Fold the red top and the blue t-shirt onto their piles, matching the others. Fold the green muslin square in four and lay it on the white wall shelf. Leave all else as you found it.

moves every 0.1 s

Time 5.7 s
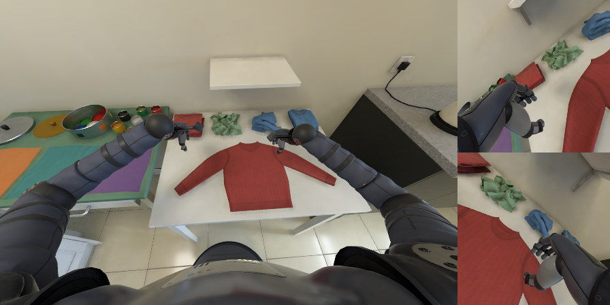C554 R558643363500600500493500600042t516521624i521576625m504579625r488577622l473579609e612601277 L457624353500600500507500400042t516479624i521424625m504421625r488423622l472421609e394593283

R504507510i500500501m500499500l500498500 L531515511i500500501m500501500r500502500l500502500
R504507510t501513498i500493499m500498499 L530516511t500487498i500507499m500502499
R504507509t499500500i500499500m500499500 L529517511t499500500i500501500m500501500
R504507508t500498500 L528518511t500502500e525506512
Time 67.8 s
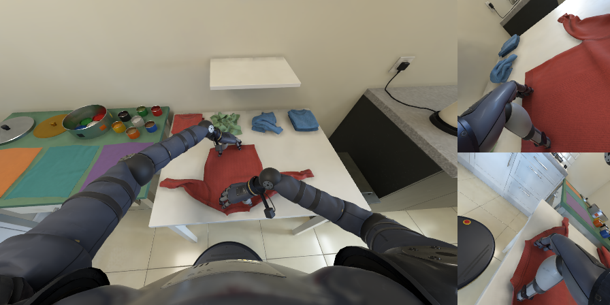C554 R509663302500600500400500494096t515488623i521604625m504606625r487607622l472604602e602615268 L502663373501600500409501460096t515512623i521395625m504394626r488393622l472396603e436594303

R502500488
R503500486
R504500487
R503500486 Lm500500499
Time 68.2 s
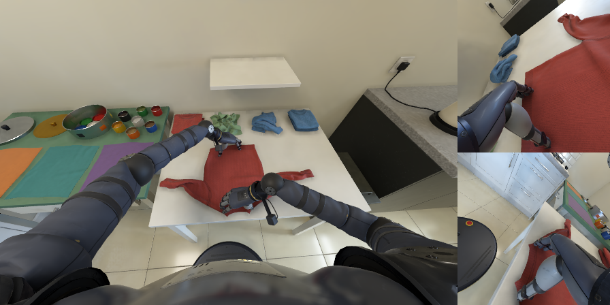C554 R510663297500600500400500494096t515488623i521604625m504606625r487607622l472604602e605615265 L502663373501600500409501460096t515512623i521395625m504394626r488393622l472396603e436594303

R502500487
R501501492
hold
R500500500 Lm500500501
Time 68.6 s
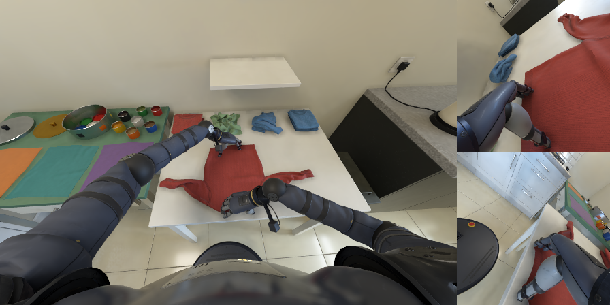C554 R511663293500600500400500494096t515488623i521604625m504606625r487607622l472604602e606615263 L502663373501600500409501460096t515512623i521395625m504393625r488393622l472396603e437594303

hold
hold
R501494500t500512502i500494501m500493500r500494500l500496502 L500499499t500488502i500507501m500508501r500507500l500505503
R501487500t500518502i500488501m500488500r500488500l500492504 L500494499t500483502i500512501m500512500r500512500l500509505e495494503
R502479501i500490500m500488500 L500488500t500484501r500511500l500509505
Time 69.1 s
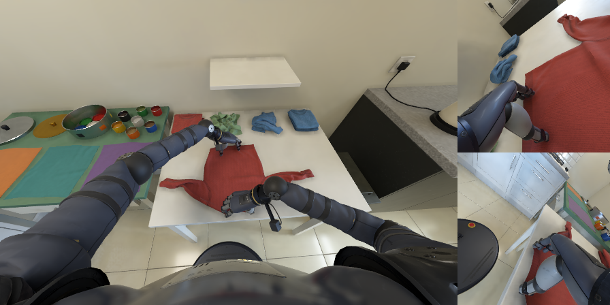C554 R511659293500600500400500494080t515501625i521594627m504598625r487598622l472599605e606614263 L502662373500600500409500460081t515500625i521405627m504402626r488402622l472403606e435593303

R503473501t500512500i500494499m500488500r500489499 L499482501t500489500i500506499m500511500r500511500l501510504
R506473501t500511500i500494499m500488500r500489500l500493503 L499480500t500490500i500507499m500512500r500511500l501510503
R509476501500501500500t500513500i500490500m500488500r500489500l500486503 L500480500t500487500i500510500m500512500r500511500l500512501
R514479503t500505500i500490500m500488500r500488500l500482503 L500483500i500510500m500512500r500512500l499509500
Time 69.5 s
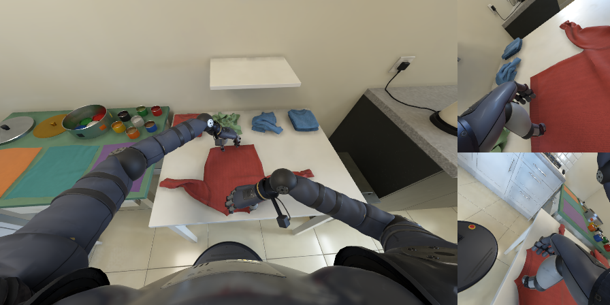C554 R514649293500600500400500494058t515513625i521587626m504585625r487586622l472590608e610610266 L502655373500600500409500460060t515488625i521413626m504415625r488414622l473416611e432589305

R519481505500502500500t500503500i500489500m500494500r500489500l500487501 L500485500t500497500i500511500m500510500r500511500
R524482508t500502500i500496500m500495500r500495500l500496500 L499487499t500498500i500504500m500505500r500505500l500501499
R528483510499502500500t500502500i500495500m500496500r500496500l500499500 L498488499i500505500m500504500r500504500l500502500
R531484512499502500500t500503500 L496489499t500494499i500503499m500502499
